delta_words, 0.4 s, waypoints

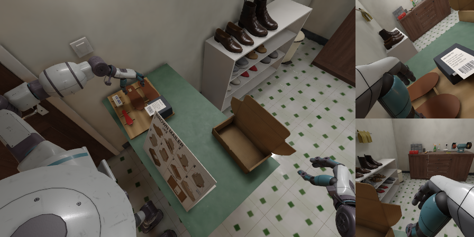R 468 706 166, -25 82 52, 84 -9 53, 50, tips 21 23 153, 30 93 154, 6 93 154. L -336 792 703, 0 100 0, -86 1 -51, 92, tips 21 -2 153, 30 -115 155, 6 -114 154. Base. Camera 1735, -6 86 51, 100 7 0

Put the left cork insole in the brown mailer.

R down 1 tipaway 0 close 1t500500500i500499500m500500499 L left 31 down 5 away 13 ccw 1 close 1t500500500i500500500m500500500 B500500500
